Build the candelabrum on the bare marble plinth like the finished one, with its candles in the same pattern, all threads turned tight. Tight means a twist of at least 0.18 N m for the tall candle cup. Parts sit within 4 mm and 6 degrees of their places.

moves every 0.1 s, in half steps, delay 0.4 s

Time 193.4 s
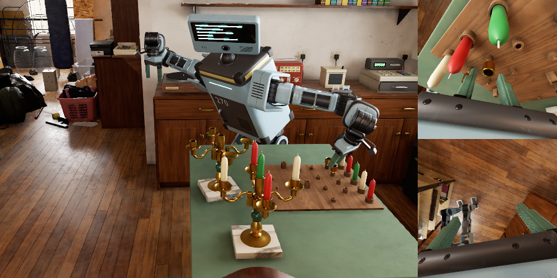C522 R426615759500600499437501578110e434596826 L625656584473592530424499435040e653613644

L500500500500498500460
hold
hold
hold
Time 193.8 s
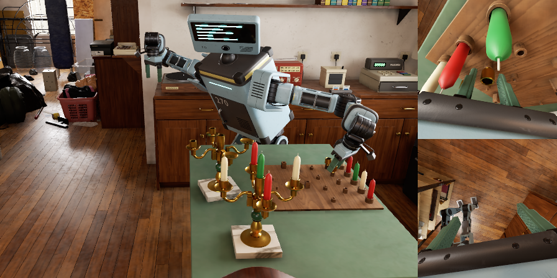C522 R426615759500600499437501578110e434596826 L625660584473591530424499435040e653614644

hold
hold
L500482500
L499460498
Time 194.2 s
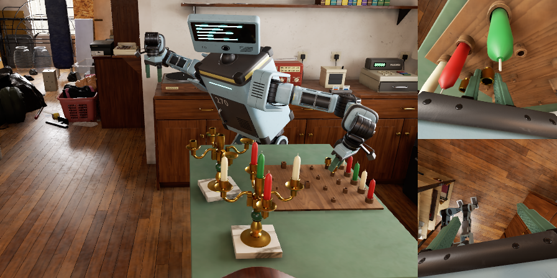C522 R426615759500600499437501578110e434596826 L625660584473591530425499434025e653615644

L492442496500498500500
Re500500500 L482434490500494500500e495480484
L457438478500486500500
L429446465502476499500
L412456457502470499500
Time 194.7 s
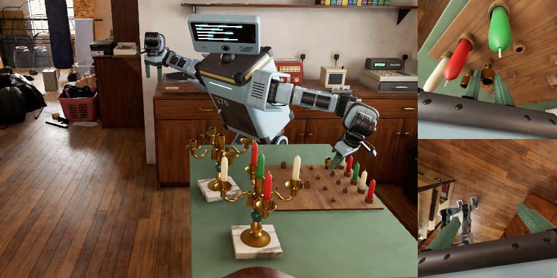C522 R426615759500600499437501578110e434596826 L625656584473592530425499434025e653614644

L404462453502468499500
L403466451500466500500e470486450
L403466451500464500500e466482445
L404466453502466499500
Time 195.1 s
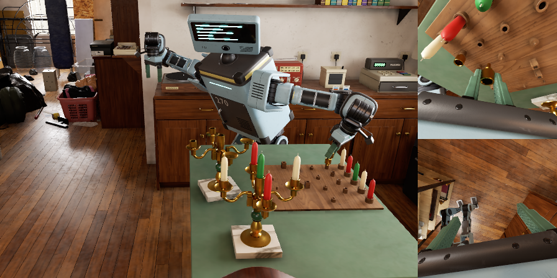C522 R426615759500600499437501578110e434596826 L616643580470592527432500427025e651611638

L405464450500466500500
L405466450500466500500
L406464452500466500500
L406464452500466500500
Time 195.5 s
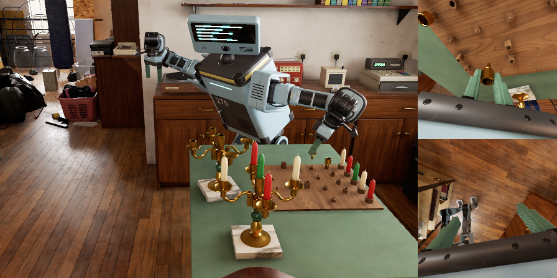C522 R426615759500600499437501578110e434596826 L595635569465592520453501412025e644608626

L405464450500464500500
L405464450501466502500
L406464452501466502500
L406464452500466500500
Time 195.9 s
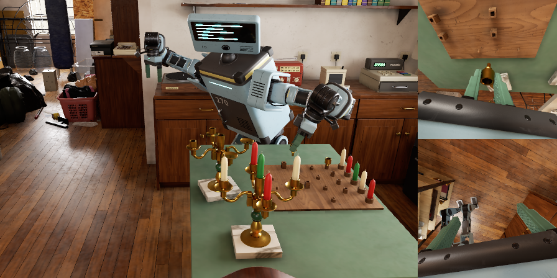C522 R426615759500600499437501578110e434596826 L575627559461591512476502403025e633606614

L406464452500466500500
L406464452500466500500e415478465
L408464451500466500500
L411468453500466500500
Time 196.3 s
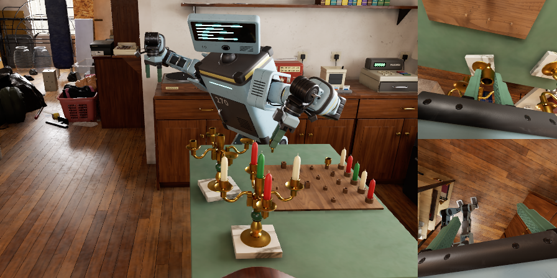C522 R426615759500600499437501578110e434596826 L554619548459591503502504400025e619601603

L416472457498470501500
L441498469498478501500
L466522482500486500500
L489530491
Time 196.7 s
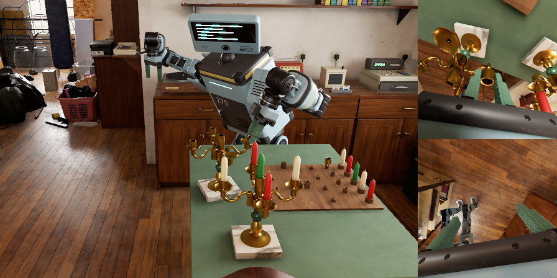C522 R426615759500600499437501578110e434596826 L533611537460591493527505404025e600596594

L498526497
hold
L501504502
hold
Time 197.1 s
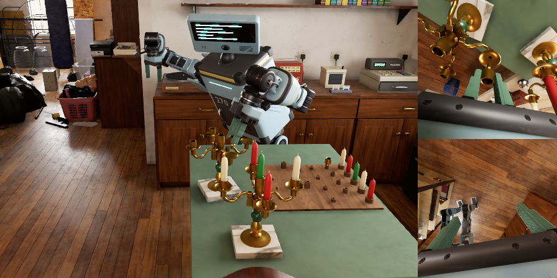C522 R426615759500600499437501578110e434596826 L520610531461591487544505410025e586592592

hold
hold
hold
L500504500
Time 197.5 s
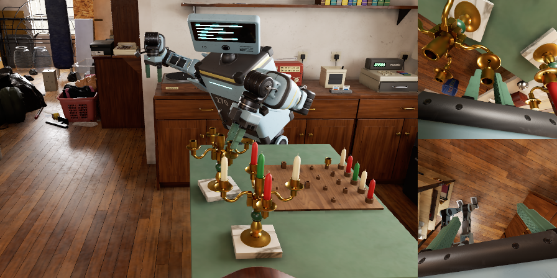C522 R426615759500600499437501578110e434596826 L519613530461591487544505410025e587593592

L500508500498500501500
L498510501
L498508501
L498510501
L500512500
L500514500
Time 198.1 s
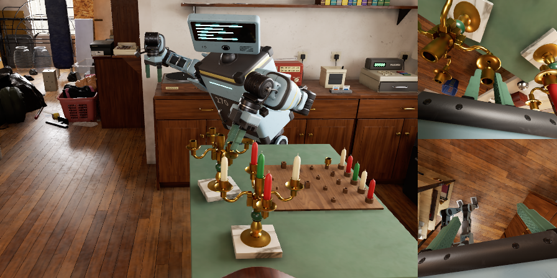C522 R426615759500600499437501578110e434596826 L520615530461591486544505410025e588594592

L500516500
L499516503
L499512503
L500506500
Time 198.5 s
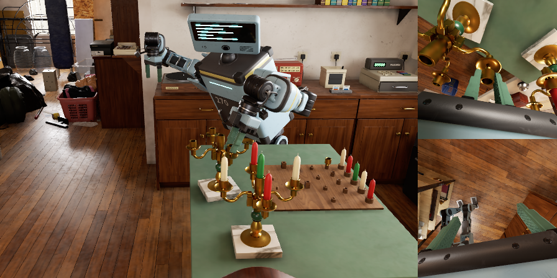C522 R426615759500600499437501578110e434596826 L519617530461591486544505410025e589595592

L500502500
hold
hold
L500502500500500500515
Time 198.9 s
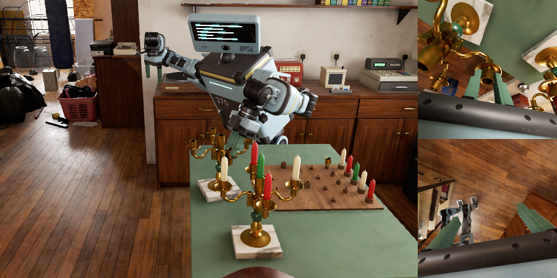C522 R426615759500600499437501578110e434596826 L519620530461591486544505410025e590596592

hold
hold
hold
hold
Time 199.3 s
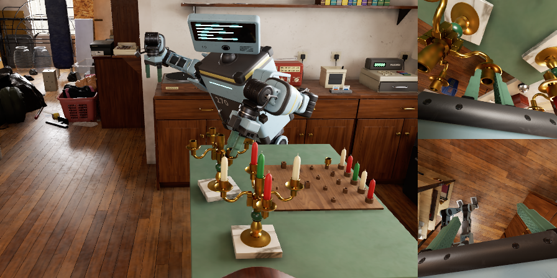C522 R426615759500600499437501578110e434596826 L519620530461591486544505410024e590596592

hold
L500480500e493500500
L501460502
L514446510500498500500
L530446521502496499500
L558476536502492496500
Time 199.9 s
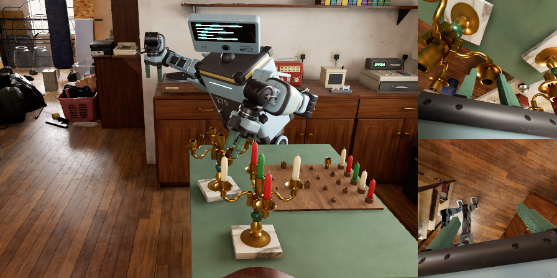C522 R426615759500600499437501578110e434596826 L519620530461591486544505410039e590596592

L579512551502488496500
L590530556502488496500
L591534558502488496500
L589534559504488495500
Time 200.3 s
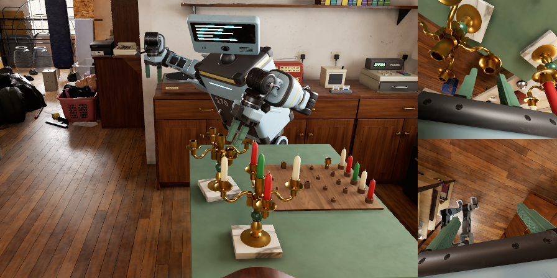C522 R426615759500600499437501578110e434596826 L521611532461591485545505411039e591593593

L589534559504488495500
L589534559504488495500
Re500502500 L589534559504488495500e579526558
L589534559504488495500
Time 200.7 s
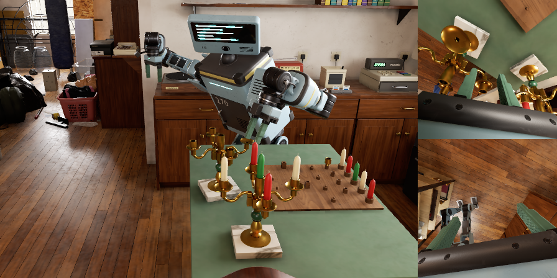C522 R426615759500600499437501578110e434596826 L541614544465592483553504415040e612599599

L590534560503488493500
L589532559504488495500
L589532559504488495500e562526579
L589532559504488495500e554522582
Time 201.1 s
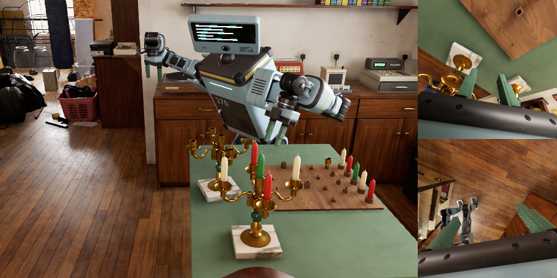C522 R426615759500600499437501578110e433596826 L560622557470594481561504421040e629606610

L588532557504488495500e550524587
Re502496499 L588532557504488495500
L588532557504488495500
L589532559502488496500
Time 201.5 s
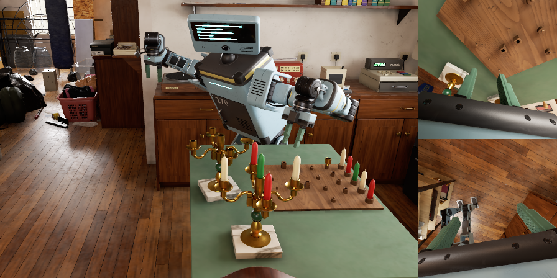C522 R426615759500600499437501578110e433596826 L579629570476595481568503427040e644612626

L589532559504488495500
L586532558505488497500
L584534555505490497500
L572542548502490496500
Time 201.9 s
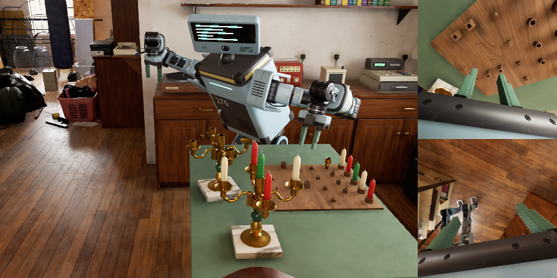C522 R426615759500600499437501578110e434596826 L599636582481596481575501434040e654617646

L553548537502492496500
L529542519
L509532506
L500518500
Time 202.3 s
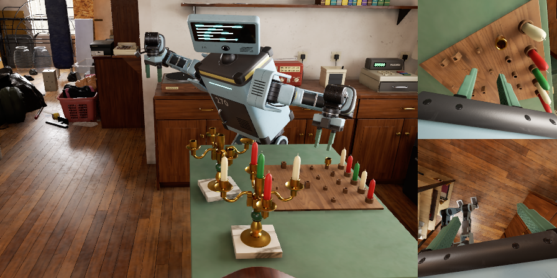C522 R426615759500600499437501578110e434596826 L618644595485597482580501441039e657623668

hold
L500500500
hold
L500502500
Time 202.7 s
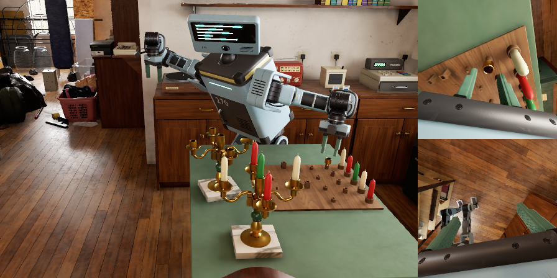C522 R426615759500600499437501578110e434596826 L625653600487598482583500444039e656627678

L501516497
L501530497
L502532499
L500526500
L500516500
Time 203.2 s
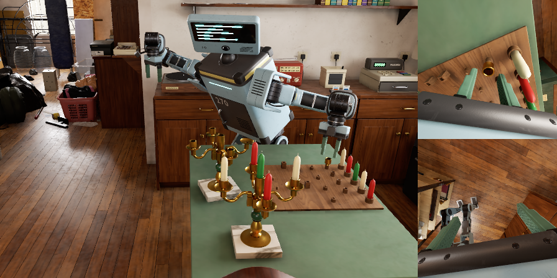C522 R426615759500600499437501578110e434596826 L625654600487598482583500444039e656627678

hold
L500500500
L500500500500500500461
hold
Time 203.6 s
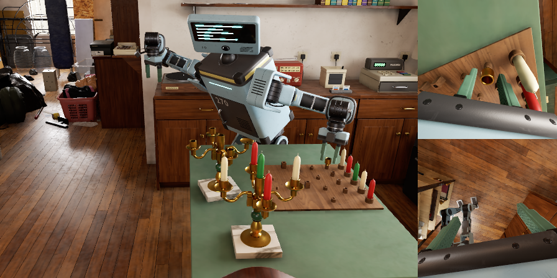C522 R426615759500600499437501578110e434596826 L625660600487598482583500444039e655629679

hold
hold
hold
hold
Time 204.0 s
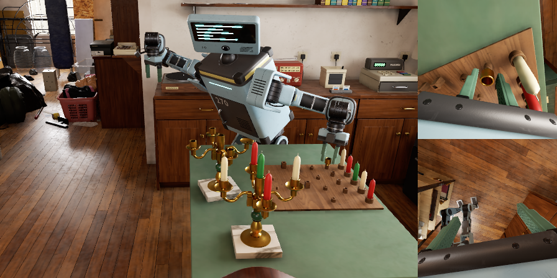C522 R426615759500600499437501578110e434596826 L625660600487598482583500444027e655629679

L500480500
L500458500
L493440497500502500500
L480432492500504500500e511456469
L452434479500512500500e512440449
L429442468500518500500e505450425
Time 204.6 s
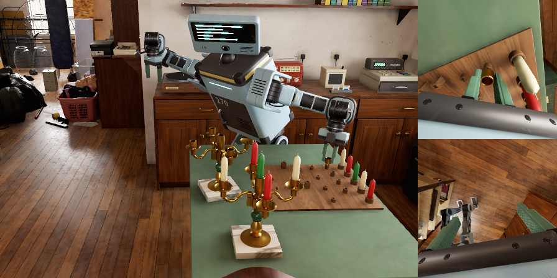C522 R426615759500600499437501578110e434596826 L625659599487598482583500444025e656629679

L411450460498522501500e496466407
L405454457498524501500
L401458460499526503500
L401458460499526503500e467486388
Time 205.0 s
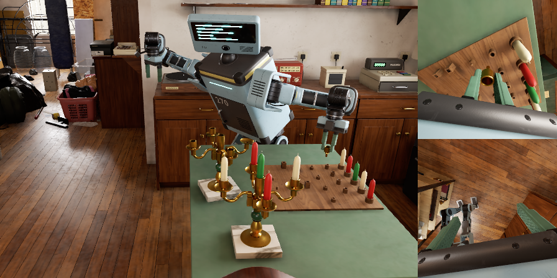C522 R426615759500600499437501578110e434596826 L620645597487598483580500440025e658620672

L403456458498524501500
L402456457498524501500
L402458457498524501500
L403458458498524501500
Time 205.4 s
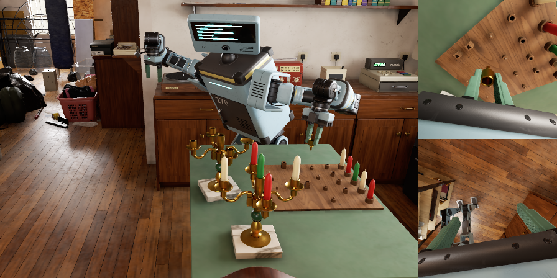C522 R426615759500600499437501578110e434596826 L600635589483597485568500427025e655613650

L403456458498526501500
L403456458499526503500
L403456458499524503500
L404458460498524501500
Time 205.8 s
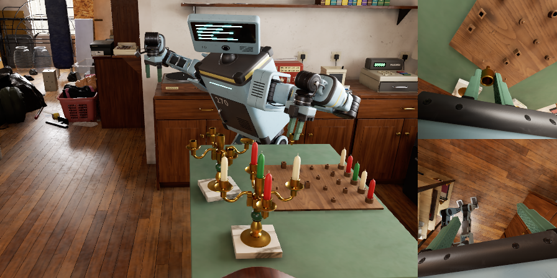C522 R426615759500600499437501578110e434596826 L579625580480597488553500415025e644609627

L404460460498524501500
L411464463498522501500
L435490474498516501500
L462518482498510501500
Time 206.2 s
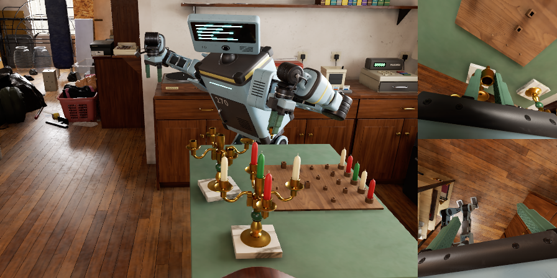C522 R426615759500600499437501578110e434596826 L557615570477597492536501407025e627603608

L485528491
L496524498
L501514502
hold
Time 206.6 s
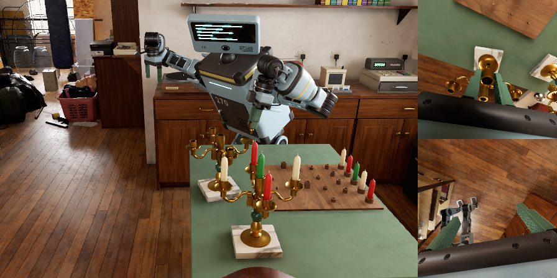C522 R426615759500600499437501578110e434596826 L539609563476597495520501402025e609597598

hold
hold
L500504500
L500508500499500503500
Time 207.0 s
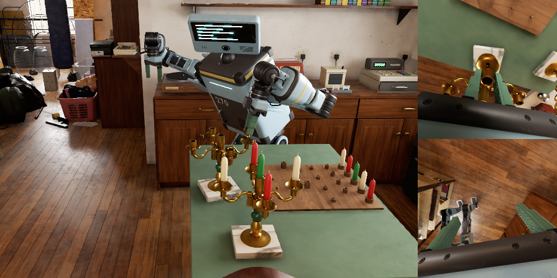C522 R426615759500600499437501578110e434596826 L537614562475597495518500402025e609598598

L500510500
L500508500
L498510501
L498512501
L500514500
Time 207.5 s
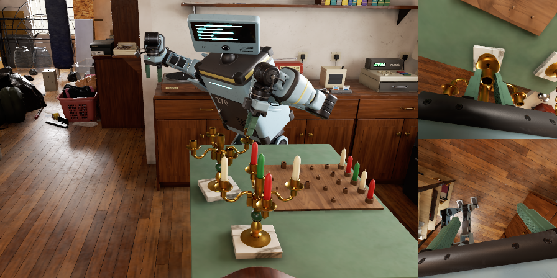C522 R426615759500600499437501578110e434596826 L537615562474597495519500402025e610599598

L500514500
L499514498
L499512498
hold
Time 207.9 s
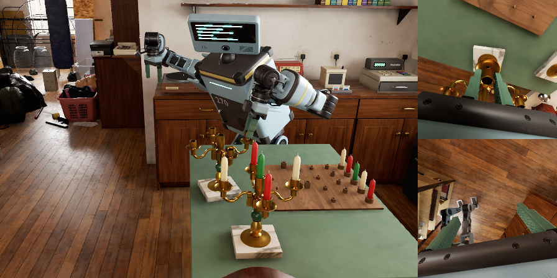C522 R426615759500600499437501578110e434596826 L536617562474596495519500402025e611599598

hold
hold
L500500500500502500515
hold
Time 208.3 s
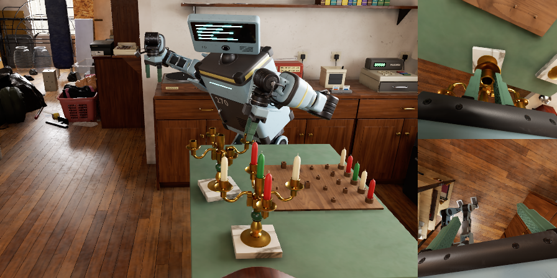C522 R426615759500600499437501578110e434596826 L536620562474596495519500402025e612600599

L500500500500500500500
hold
hold
hold
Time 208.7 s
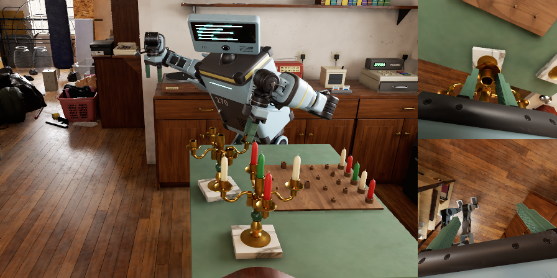C522 R426615759500600499437501578110e434596826 L536620562474596495518500402039e612600599

hold
Re502500499 Le504488502
hold
L500500500e503488505
Le506488506
hold
Le503486505
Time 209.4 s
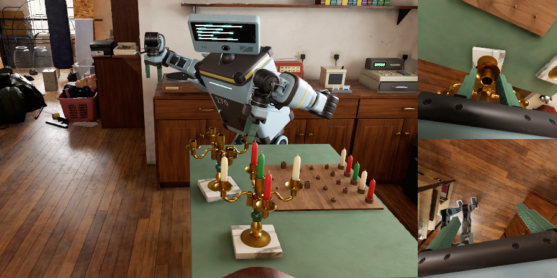C522 R426615759500600499437501578110e434596826 L536620562474596495518500402040e612599599

hold
Le503484505
hold
Le503484505
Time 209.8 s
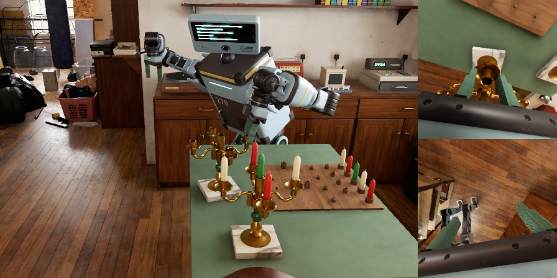C522 R426615759500600499437501578110e434596826 L536620562474596495518500402040e613597600

hold
Le503482505
Le504478507
Le502476506
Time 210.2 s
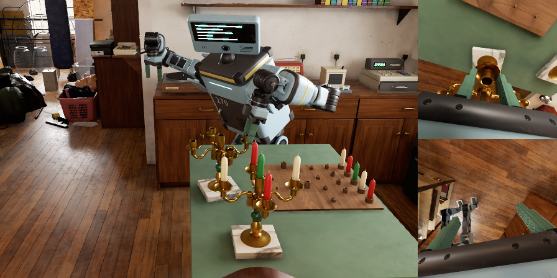C522 R426615759500600499437501578110e434596826 L536620562474596495518500402040e614594601

Le502480506
Le503476508
Le504474509
Le502470511
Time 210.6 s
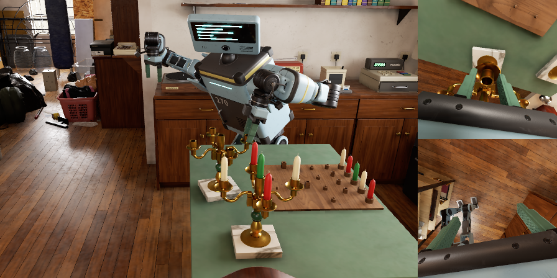C522 R426615759500600499437501578110e434596826 L536620562474596495518500402040e614590602

Le500466512
Le499462513
Le497460514
L494494499e489458512
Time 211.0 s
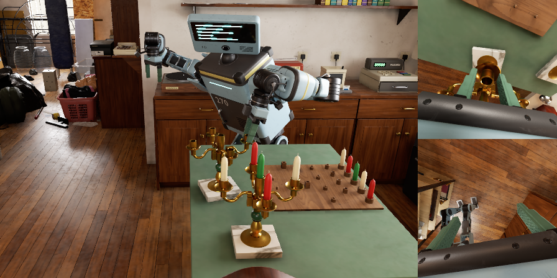C522 R426615759500600499437501578110e434596826 L536620562474596495518500402040e615585603

L481482496
L468470495501498497500
L461456495501496494500
L489466505502494492500
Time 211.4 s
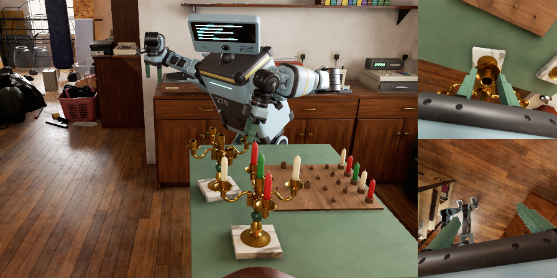C522 R426615759500600499437501578110e434596826 L536620562474596495518500402040e615577606

L546492522503488486500
L593514532503486483500
L608522537505486482500e576540521
L605526536505486482500e572546522
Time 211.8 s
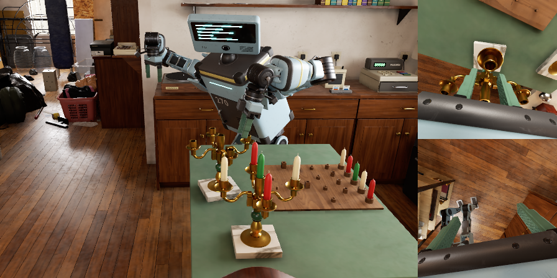C522 R426615759500600499437501578110e434596826 L530614561476597495519500402040e607567607

L598526536505486482500e562532529
L598524536508486483493e555504543
L604522537508486483500e551484555
L609524538507486481500
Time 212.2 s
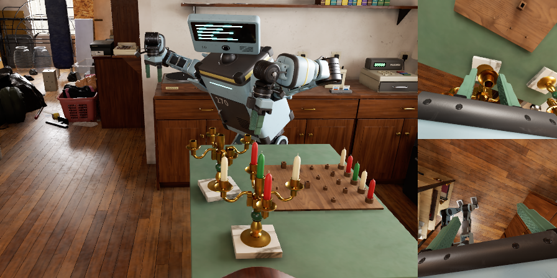C522 R426615759500600499437501578110e434596826 L546615567487599496529500404040e617571610

L609526538508486480500
L609524538510486482500
L607524539510486482500
L607522539510486482500
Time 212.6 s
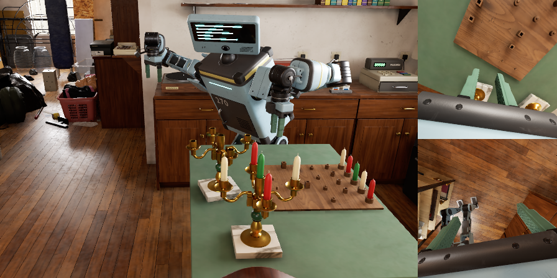C522 R426615759500600499437501578110e434596826 L567620575500600500539500408033e630573619

L607522539511484483500
L605522539511486483500
L606522538511486483500
L605522539511486483500
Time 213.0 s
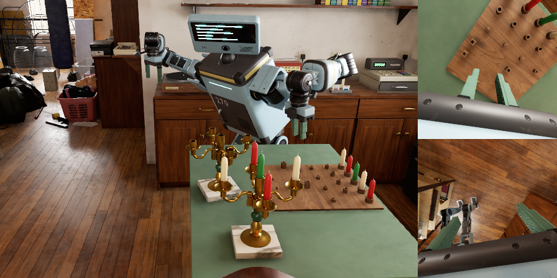C522 R426615759500600499437501578110e434596826 L588625582511599506547500412033e638568634

L605522539511486483500
L601522537512486485500
L594520534510486486500
L574522528508490490500
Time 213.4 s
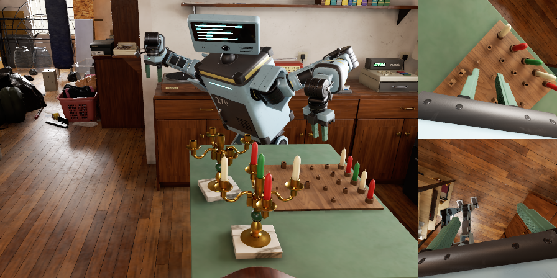C522 R426615759500600499437501578110e434596826 L614631591523596516558500419033e642564646

L542526516504494492500
L513524506
L503514501
L500504500
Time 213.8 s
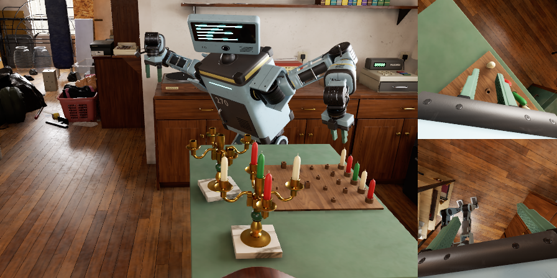C522 R426615759500600499437501578110e434596826 L636636600530591527566500425033e643562654

hold
hold
L499514498
L497530499
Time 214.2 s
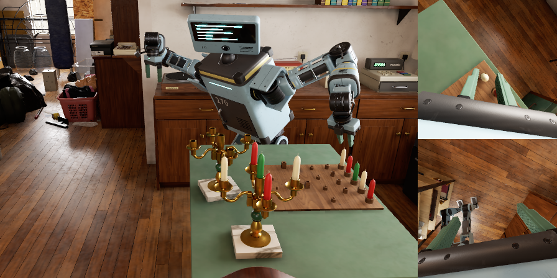C522 R426615759500600499437501578110e434596826 L641641602533590530568499427033e644562654

L497542499e506520484
L500546500e508522483
L500550500
L500546500500500500500
L498534501
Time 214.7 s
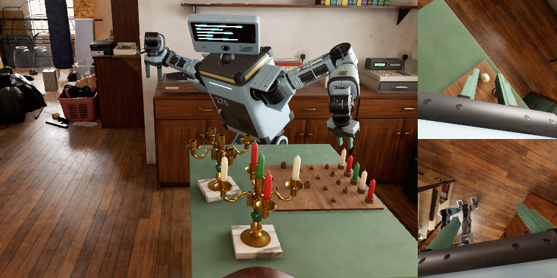C522 R426615759500600499437501578110e434596826 L641644602533590530568499427033e644563653

L500518500
L500508500
hold
hold
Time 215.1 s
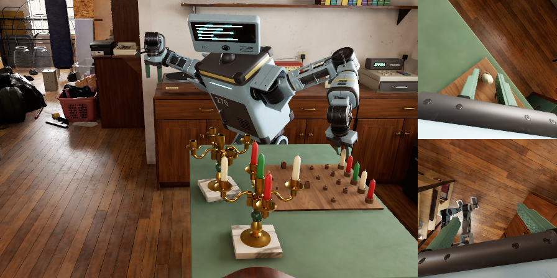C522 R426615759500600499437501578110e434596826 L641654602533590530568499427033e645568649

L500500500500500500480
hold
hold
hold
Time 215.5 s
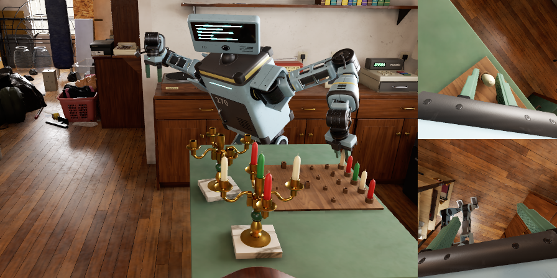C522 R426615759500600499437501578110e434596826 L641657602533590530569499427033e645568648

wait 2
L500480500
L500458500
L500444500
L497436499500502500500
